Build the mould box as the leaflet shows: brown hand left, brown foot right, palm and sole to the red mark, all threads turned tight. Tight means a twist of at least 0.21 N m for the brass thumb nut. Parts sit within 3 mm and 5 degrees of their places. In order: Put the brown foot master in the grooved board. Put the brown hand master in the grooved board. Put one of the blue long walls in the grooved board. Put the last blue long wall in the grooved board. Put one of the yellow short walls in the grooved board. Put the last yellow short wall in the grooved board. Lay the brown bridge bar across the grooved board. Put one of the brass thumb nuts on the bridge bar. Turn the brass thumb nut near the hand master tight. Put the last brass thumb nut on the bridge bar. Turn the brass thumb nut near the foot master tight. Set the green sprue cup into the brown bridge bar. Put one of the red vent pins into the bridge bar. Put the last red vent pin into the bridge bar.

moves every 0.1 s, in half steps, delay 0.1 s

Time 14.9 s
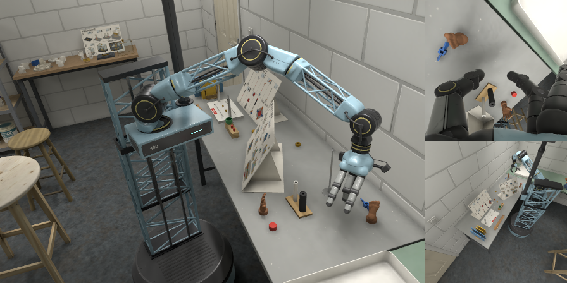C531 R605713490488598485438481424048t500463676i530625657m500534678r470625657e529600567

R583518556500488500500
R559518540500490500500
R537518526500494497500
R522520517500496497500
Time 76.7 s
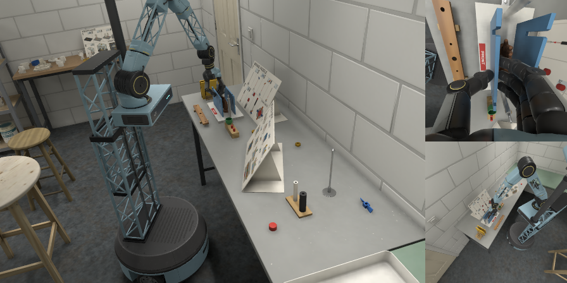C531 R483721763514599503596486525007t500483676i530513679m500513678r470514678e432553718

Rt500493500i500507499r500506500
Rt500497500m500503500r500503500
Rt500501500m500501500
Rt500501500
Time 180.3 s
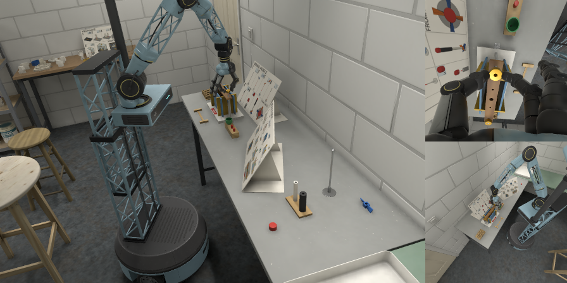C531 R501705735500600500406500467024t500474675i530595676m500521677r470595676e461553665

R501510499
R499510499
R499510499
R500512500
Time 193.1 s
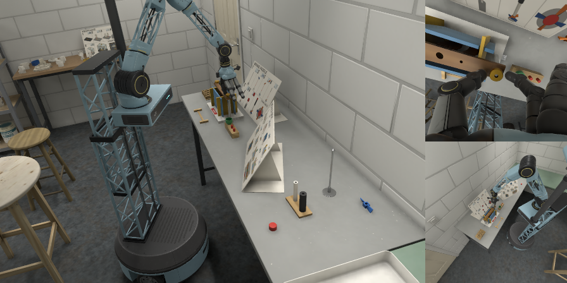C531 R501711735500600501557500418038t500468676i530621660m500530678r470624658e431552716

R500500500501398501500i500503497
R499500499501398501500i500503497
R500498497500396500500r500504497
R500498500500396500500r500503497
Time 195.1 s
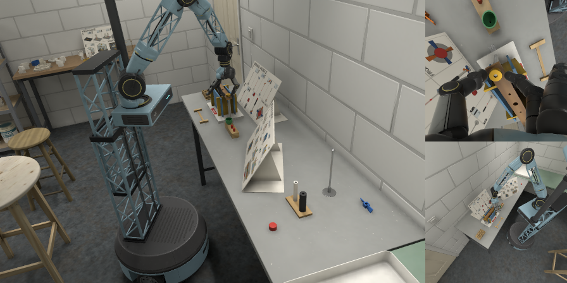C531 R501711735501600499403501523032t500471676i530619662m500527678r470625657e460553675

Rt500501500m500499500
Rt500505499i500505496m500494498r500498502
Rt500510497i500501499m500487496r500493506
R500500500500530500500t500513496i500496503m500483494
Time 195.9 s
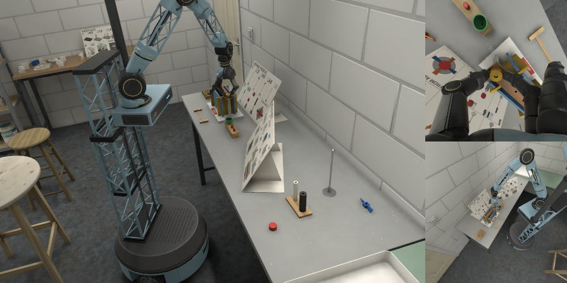C531 R501712735500600499419501558024t500475676i530609669m500522678r470615665e457552680

R500500500500604500500r500492505
R500500500500604500500r500492505
R499500499499604501500i500504497r500492505
R499500499499604501500r500492504
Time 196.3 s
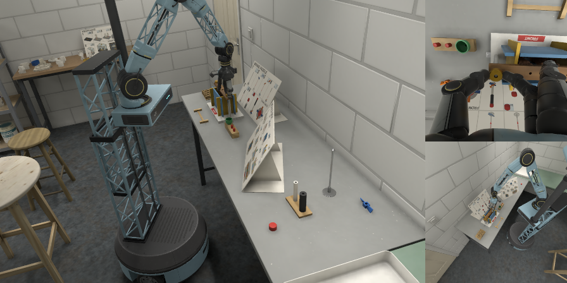C531 R501712735500600499485501599024t500475676i530603674m500522678r470606671e451550688

R499500499500604500500
R497500500500604500500
R499500499499604501500r500496501
R499500499499602501500e471500545
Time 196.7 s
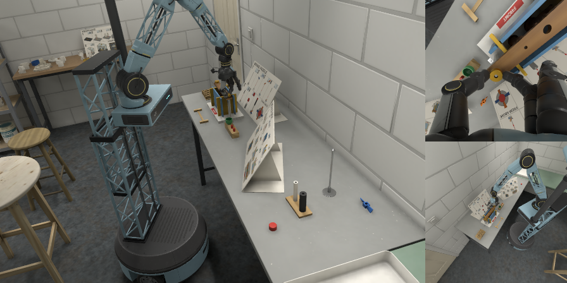C531 R501712735499600500561501580024t500475676i530602674m500522678r470598675e446549696

R497500500500602500500
R497500500500604500500
R499500499499604501500
R499500499499604501500
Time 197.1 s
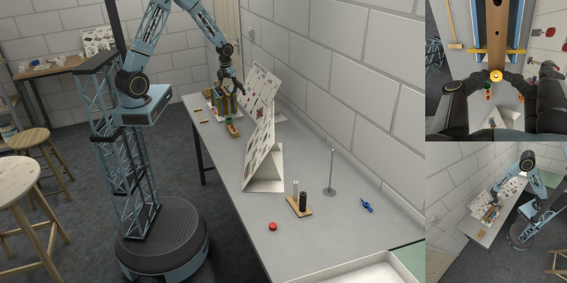C531 R501712735499600501599501512024t500475676i530602674m500523678r470594676e440550704

R497500500499604499500
R499502499499602499500
R500502500500600500500
R500500500500598500500
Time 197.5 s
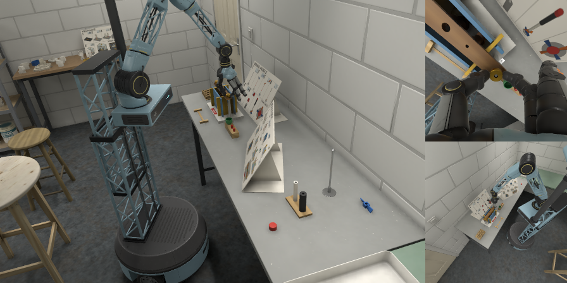C531 R501712735500600501578501438024t500475676i530602674m500522678r470594676e434551713

R499500499500598500500
R500502500500598500500e468518548
R500502500500598500500
R500500500500592500500t500507498i500504498m500489497
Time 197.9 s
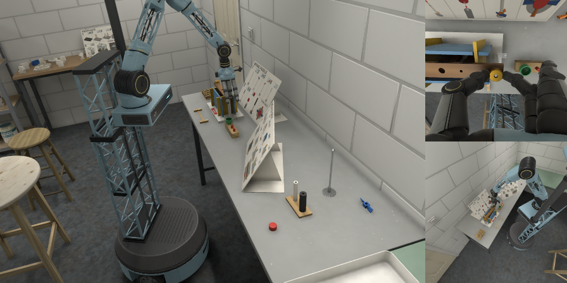C531 R501712735501600501514501401024t500475676i530602674m500522678r470594676e427554722

R500502500500576500500t500501500i500501500m500498500
R500500500500554500500t500499500m500501500
R500500500500526500500
Rt500499500m500500499
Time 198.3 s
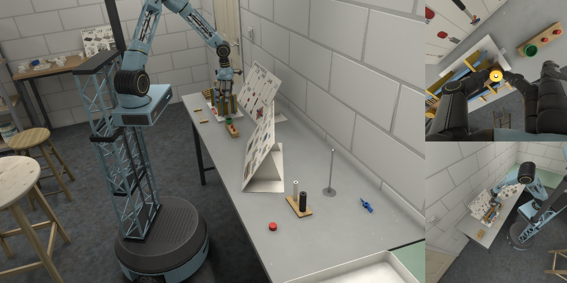C531 R501712735501600501457501410027t500474676i530602674m500524678r470594676e422557730

Rt500499500m500500499
Rt500496500i500506497m500504500r500506498
Rt500494499i500513491m500505500r500514493
R499500499500474500500t500496500i500517488r500517491
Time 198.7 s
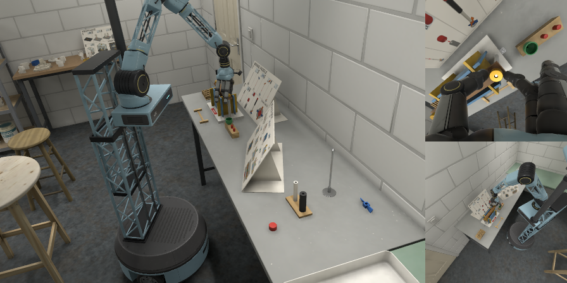C531 R501712735501600501455501411032t500471676i530603674m500527678r470598675e422557730

R499498499500432500500i500512492r500516490
R501496499500406500500i500512490r500515490
R501494499500400500500i500508493r500512491
R500496500500402500500i500505496r500508493e524484459
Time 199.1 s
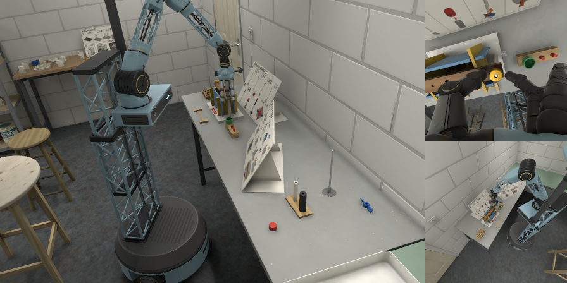C531 R501711735501600501506501400038t500468676i530618663m500530678r470618662e426554724

R500498500500402500500i500503497r500504496
R499498499500400500500i500505496
R499498499501398501500r500502499
R500498500501398501500
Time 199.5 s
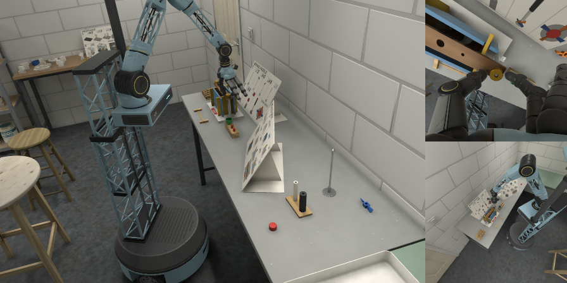C531 R501711735500600501574500433038t500468676i530623659m500530678r470624657e431551715

R500500500500398500500
R500500500500398500500
R499498499501396501500e526496463
R500498497501396501500
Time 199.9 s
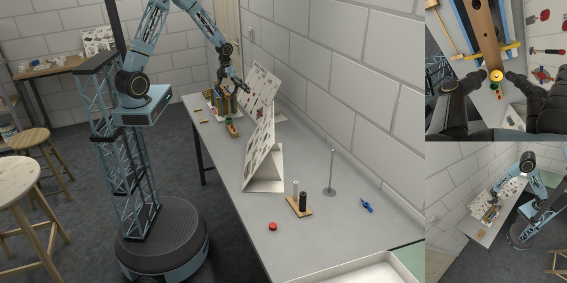C531 R501711735499600500600501505038t500468676i530624657m500530678r470625657e438550706

R500500500500398500500
R500500500501398499500
R500498500500396500500
R501498499500396500500
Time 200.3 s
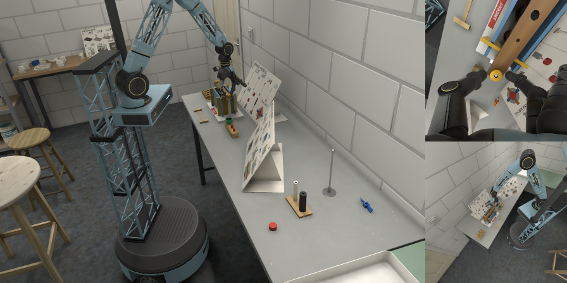C531 R501711735499600500566501575038t500468676i530624657m500530678r470625657e443549698

R500500500501398501500
R499500499501398501500
R499500499500396500500
R500500500500396500500e522504468
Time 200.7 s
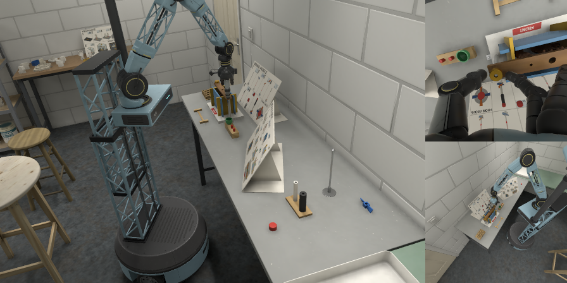C531 R501711735499600499492501600038t500468676i530624657m500530678r470625657e449549690

R500500500500398500500
R500500500501398499500
R500500500503398500500
R500502500500404500500t500503500m500498501
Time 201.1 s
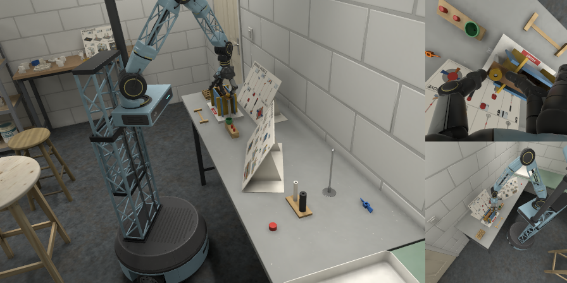C531 R501711735501600499423501564038t500468676i530624657m500530678r470625657e454551682

R501504499500422500500t500505500m500495501
R499504501500446500500t500505500m500491500
R499502499500476500500t500505500m500494500
Rt500505500m500494500
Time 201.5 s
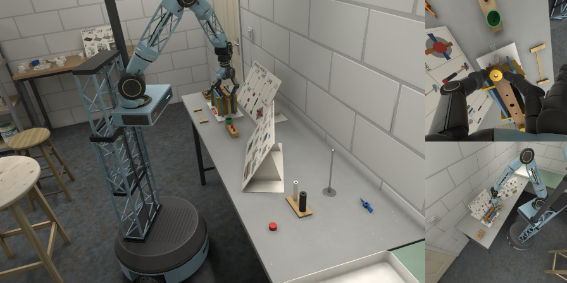C531 R501712735501600499401501517028t500472676i530624657m500524678r470625657e460553675

Rt500502499m500497499
Rt500506498i500496503m500490496r500497502
R500500500500516500500t500510496i500493506m500484493r500493506
R500500500500554500500t500511496i500493506m500483493r500493506
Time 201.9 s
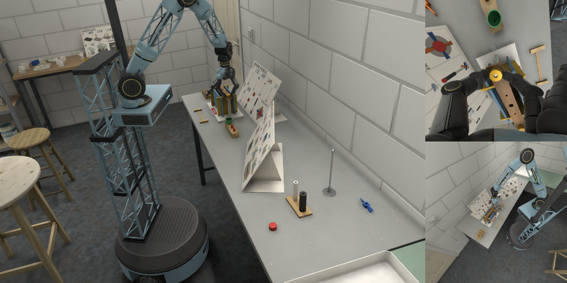C531 R501712735501600499402501519025t500474676i530622659m500522678r470622659e460553675

R500498500500588500500t500512496i500492506m500482494r500492506
R500498500500600500500i500492506m500483494r500492506e471488542
R499498499500604500500i500492506r500492506
R499498499500604500500i500492505r500492505
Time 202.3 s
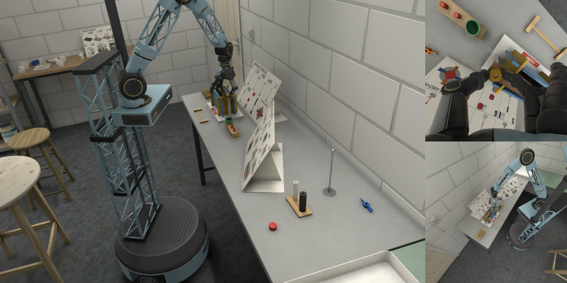C531 R501712735500600499433501574024t500475675i530613666m500521678r470613666e455551681

R499500499500604500500i500492505r500492505
R499500499499604501500i500493504r500493504
R499498499499604501500i500493504r500492504
R499500499500604500500
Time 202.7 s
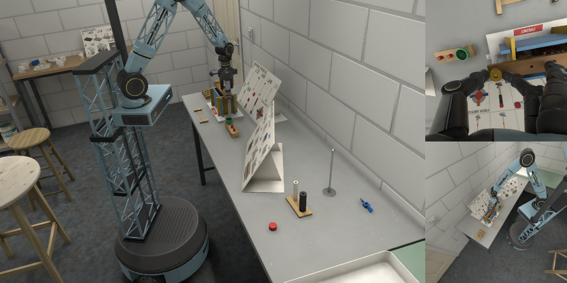C531 R501712735499600499507501600023t500475675i530604672m500522678r470604672e450550690

R499500499500604500500i500495502r500494503e471496542
R499498499500602500500r500494503
R497500500499602501500i500497501
R499500499499604501500i500496501r500497501
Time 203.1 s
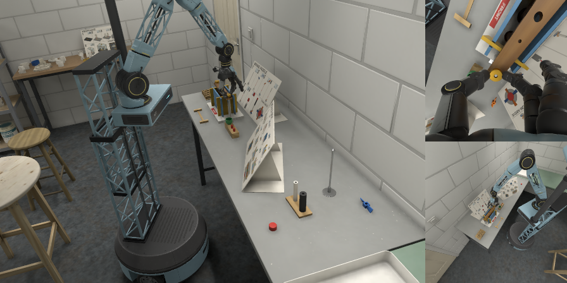C531 R501712735499600500576501565023t500475675i530598675m500522678r470596676e444549698

R499500499500604500500
R497500500500604500500
R497500500500604500500
R497500500499604501500
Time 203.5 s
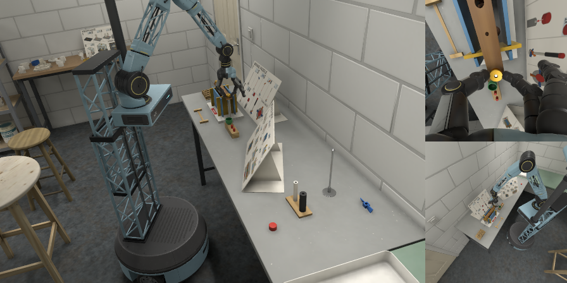C531 R501712735499600501600501490023t500475675i530594676m500522678r470594676e439550706

R497500500499602501500
R497500500500600500500e467510546
R497500500500600500500
R499500501499598501500
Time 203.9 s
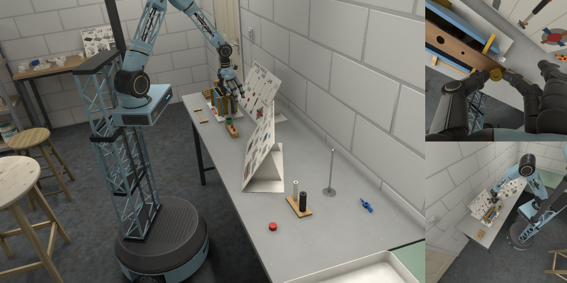C531 R501712735500600502564501423024t500475675i530594676m500522678r470594676e433551715

R500500500499598501500
R500500500500598500500
R500500500499596499500t500508497m500485495
R500500500500582500500t500503499m500494498
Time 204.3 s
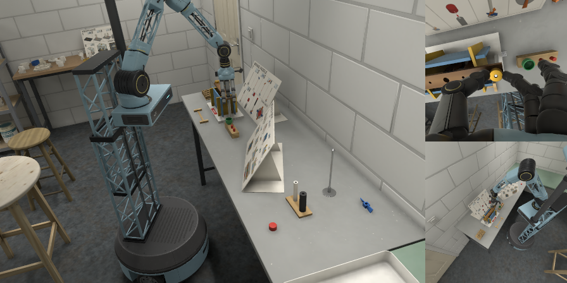C531 R501712735501600501493501400023t500475675i530594676m500522678r470594676e426554724

R500500500500564500500t500499500m500501500
R500500500500536500500
R500500500500512500500t500499500
Rt500499500m500500499
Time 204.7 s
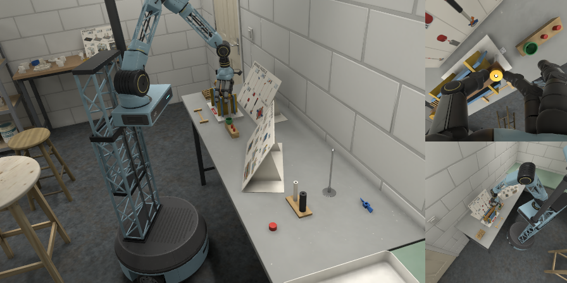C531 R501712735501600501455501411027t500474676i530594676m500524678r470594676e422557730

Rt500497500i500504498m500503500r500504498
Rt500494500i500511495m500506500r500511494
R499500499500488500500t500495500i500519490r500517491
R499498499500450500500t500497500i500517490m500505500r500516490
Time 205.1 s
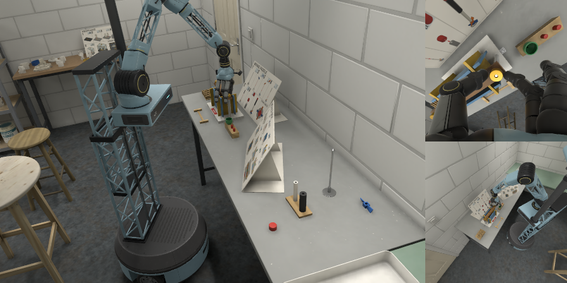C531 R501712735501600501456501410034t500470676i530601673m500527678r470601673e422557730

R499496499500414500500i500515490m500502500r500515490e520484466
R501496499500402500500i500512491m500500501r500512491
R500496500500402500500i500509493m500499500r500510492
R500498500500402500500i500506495r500507495
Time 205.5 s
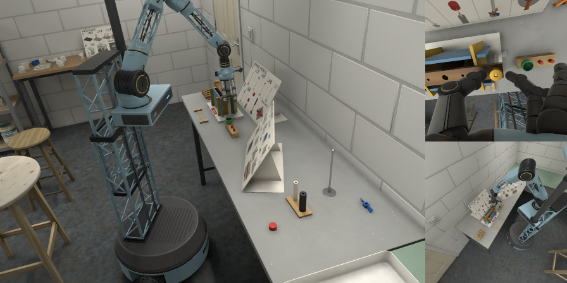C531 R501711735500600501517501401039t500468676i530620661m500530678r470619661e426554724

R500498500501400499500
R500498500500400500500
R499498499500402500500
R500498500501400501500
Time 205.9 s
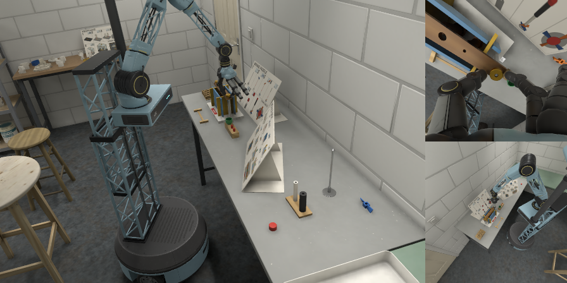C531 R501711735500600500581500441038t500468676i530624657m500529678r470625657e432551714

R499500499501398501500
R501500499500398500500
R500498500500398500500e524496465
R500498500501396501500
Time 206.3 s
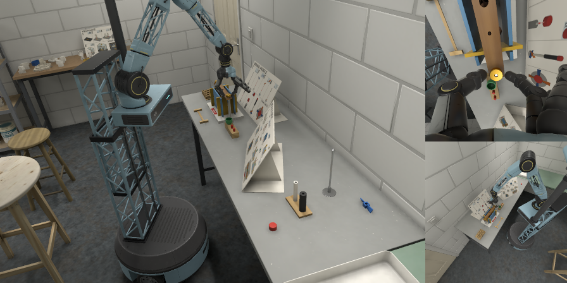C531 R501711735499600500599501515038t500468676i530624657m500529678r470625657e439549705

R499500499501396501500
R500500497500398500500
R500498500500398500500
R500498500500396500500e522502468
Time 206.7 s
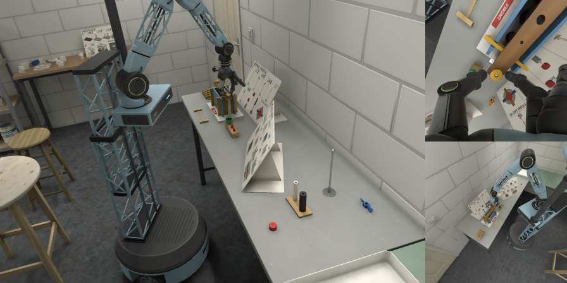C531 R501711735499600499558501581038t500468676i530624657m500529678r470625657e444549697

R500500500501396501500
R500500500501398501500
R500500500501398499500
R500500500501398499500
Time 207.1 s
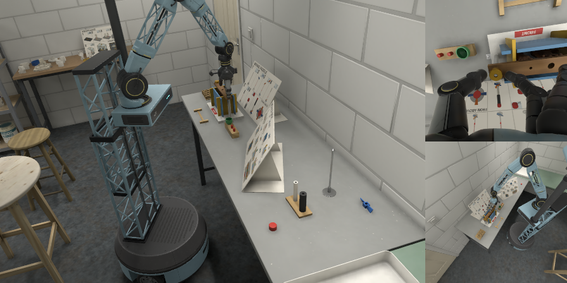C531 R501711735499600499482501598038t500468676i530624657m500529678r470625657e450550689

R499498499500396500500
R500500497500396500500e524508465
R500502500500398500500t500501500m500499500
R499504501500414500500t500504500m500496500
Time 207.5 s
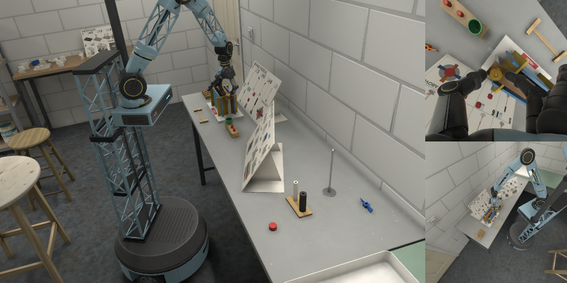C531 R501711735500600499417501556038t500468676i530624657m500529678r470625657e455551681

R500504500500434500500t500508500m500495500
R499502499501462501500t500505500m500495500
Rt500505500m500495500
R500500500500498500500t500499500m500495500
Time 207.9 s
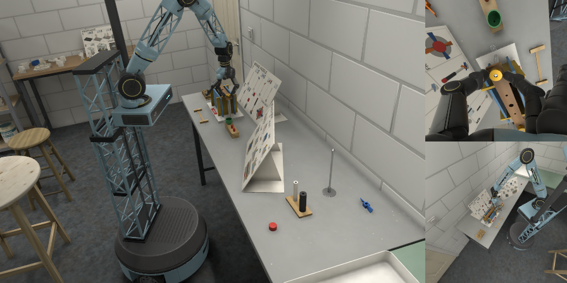C531 R501712735500600499401501517028t500473676i530624657m500524678r470625657e459553675

Rt500502499m500498499
R500500500500504500500t500506498i500496503m500492497r500498502
R500500500500538500500t500511496i500493506m500486494r500494505
R500500500500578500500t500512496i500492506m500483494r500492507
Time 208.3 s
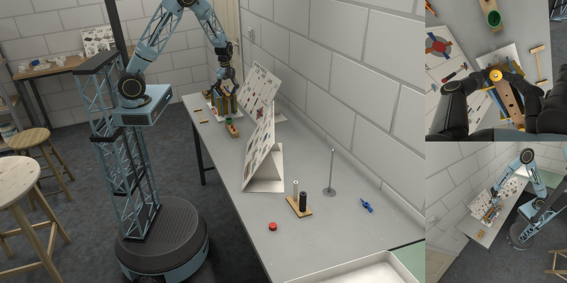C531 R501712735500600499402501521026t500474676i530622659m500523678r470624658e459553675

R499500501500600500500i500492506r500492506
R500500500500604500500i500492506r500492506
R500500500500604500500i500492505r500492506
R500500500500604500500i500492505r500492505e470492544
